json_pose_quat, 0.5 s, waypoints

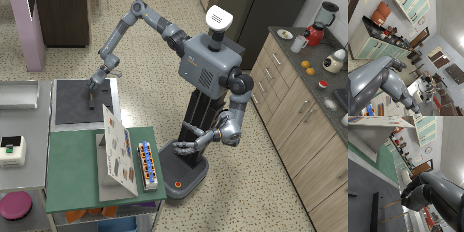R 454 -496 1002, 49 -22 -84, 83 41 38, 0, tips 16 38 123, 24 50 124, 6 44 67, -13 40 60. L 555 217 1363, 34 -93 -16, -92 -36 14, 96, tips 17 13 122, 29 -106 123, 6 -107 125, -18 -107 121. Base. Camera 1258 572 2351, -58 -33 -75, -65 74 17
{"right": {"position": [0.454, -0.496, 1.002], "rotation": [0.277, 0.542, 0.792, 0.048], "gripper": 0.000, "thumb": [0.016, 0.038, 0.123], "index": [0.024, 0.050, 0.124], "middle": [0.006, 0.044, 0.067], "ring": [-0.013, 0.040, 0.060]}, "left": {"position": [0.555, 0.217, 1.363], "rotation": [0.408, 0.653, -0.390, 0.505], "gripper": 0.096, "thumb": [0.017, 0.013, 0.122], "index": [0.029, -0.106, 0.123], "middle": [0.006, -0.107, 0.125], "ring": [-0.018, -0.107, 0.121]}, "base": [0.000, 0.000, 0.000]}

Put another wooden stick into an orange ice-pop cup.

{"right": {"position": [0.453, -0.492, 1.034], "gripper": 0.001, "thumb": [0.017, 0.044, 0.122], "index": [0.023, 0.045, 0.122], "middle": [0.006, 0.044, 0.065], "ring": [-0.013, 0.041, 0.059]}}
